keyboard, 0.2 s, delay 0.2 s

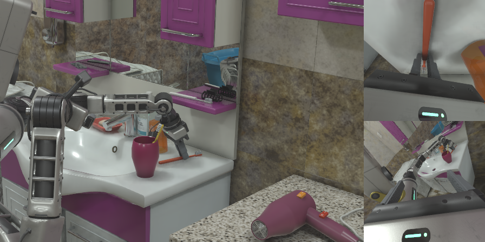R -246 386 1302, -2 22 97, 90 43 -8, 110. L 27 746 1963, 35 92 17, -42 0 91, 16. Camera 762, 1 30 95, 100 -3 0

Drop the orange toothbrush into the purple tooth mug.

L> x16
